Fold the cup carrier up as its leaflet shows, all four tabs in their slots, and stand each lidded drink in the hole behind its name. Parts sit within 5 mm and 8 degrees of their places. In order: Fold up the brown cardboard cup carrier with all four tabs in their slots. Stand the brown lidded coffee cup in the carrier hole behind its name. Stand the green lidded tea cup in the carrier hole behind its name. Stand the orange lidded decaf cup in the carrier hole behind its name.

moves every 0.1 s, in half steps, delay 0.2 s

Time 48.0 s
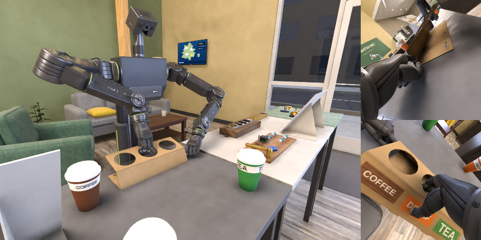C515 R464576435482596521564528428045t512507604i517566605m504564605r489563602l478569593e400493407 L513595446487594469535534587000t527435580i524407602m505466554r492468549l482468546e558533541

Rt500502500i500494500m500495500r500495500
Ri500494500m500495500r500495500
Ri500494500m500495500r500495500
Ri500494500m500495500r500495500
R498500502496500498500i500494500m500495500r500495500 Li497529504
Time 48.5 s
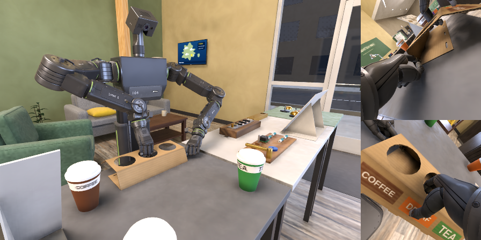C515 R464581434481596522564529429040t512504604i517557606m504556605r489556602l477573592e400497407 L513595446487594469535534587000t527435580i524407602m505466554r492468549l482468546e558533541

R498498504492500495500i500494500m500495500r500495500
R496498506491500491500i500494500m500495500r500495500
R496496506489500491500i500494500m500495500r500495500
R496496506489500491500i500493500m500495500r500495500
R496496506489500491500i500498499m500495500r500495500
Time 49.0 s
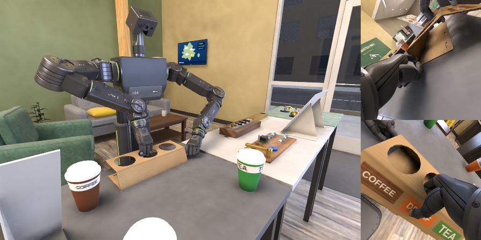C515 R464581435483597519564525428031t512505604i517549606m504548605r489548602l477573592e399498407 L513595446487594469535534587000t527435580i524407602m505466554r492468549l482468546e558533541

R495496508491500491500t500517499i500490496m500498498r500495500l500501500
R495498508491500489500t500531495i499485493m500496496
R496498506t502540489i499480490m500494495
Rt501532490m500495497l501500500
Rt501527490i499481491m501492498r500497500
